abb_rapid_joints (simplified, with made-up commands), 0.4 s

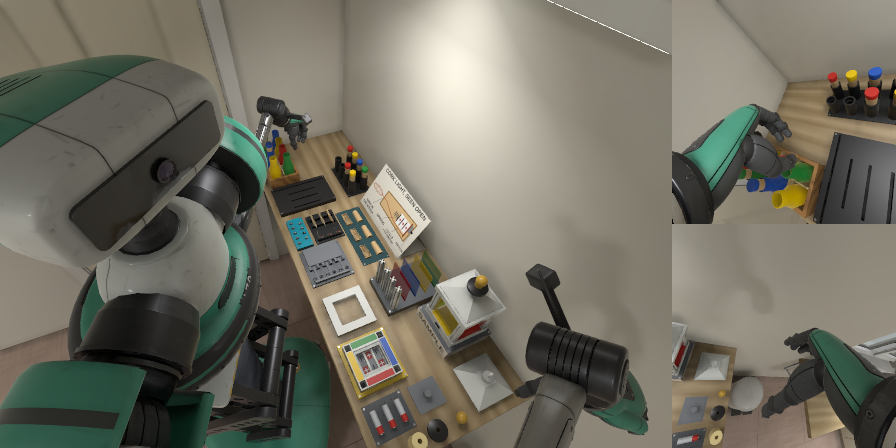R joints 113 40 -103 93 -104 68 -123, 577 -132 384, 0 0 -100, 100 0 0, 96, tips 15 -12 123, 21 106 124, 4 106 125, -13 107 122, -28 104 102. L joints -11 12 81 114 18 -86 -1, 98 683 173, 0 0 -100, -34 -94 -1, 27, tips 15 -26 124, 24 -67 125, 7 -68 125, -10 -40 66, -22 -39 59. Torso joints 362. Base. Camera 254 -248 894, -1 62 -78, 100 3 1
T_ROB_R: MoveAbsJ [113.4,39.9,-103.3,93.2,-103.8,68.1,-122.6], v10, fine, tool0;
T_ROB_R: g_MoveTo 96.0;
T_ROB_R: Set_thumb [15.0,-12.0,123.1];
T_ROB_R: Set_index [21.1,105.7,124.2];
T_ROB_R: Set_middle [4.0,106.3,125.3];
T_ROB_R: Set_ring [-12.5,106.7,121.6];
T_ROB_R: Set_little [-28.1,104.4,102.2];
T_ROB_L: MoveAbsJ [-11.0,12.2,80.8,114.2,17.8,-85.7,-0.7], v10, fine, tool0;
T_ROB_L: g_MoveTo 27.0;
T_ROB_L: Set_thumb [14.8,-25.9,124.5];
T_ROB_L: Set_index [24.2,-67.4,125.2];
T_ROB_L: Set_middle [6.5,-68.3,125.0];
T_ROB_L: Set_ring [-9.9,-39.9,65.9];
T_ROB_L: Set_little [-21.7,-38.9,59.1];
Set_torso [362.2];
Set_base [0.0,0.0,0.0];

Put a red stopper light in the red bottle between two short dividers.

T_ROB_L: MoveAbsJ [-3.9,12.8,66.3,110.5,6.6,-83.0,8.2], v300, fine, tool0;
T_ROB_L: g_MoveTo 27.1;
T_ROB_L: Set_thumb [14.9,-26.0,124.5];
T_ROB_L: Set_index [24.1,-67.4,125.2];
T_ROB_L: Set_middle [6.6,-68.6,124.9];
T_ROB_L: Set_ring [-9.9,-40.1,65.4];
T_ROB_L: Set_little [-21.6,-39.7,58.9];
Set_base [0.0,-0.1,0.0];
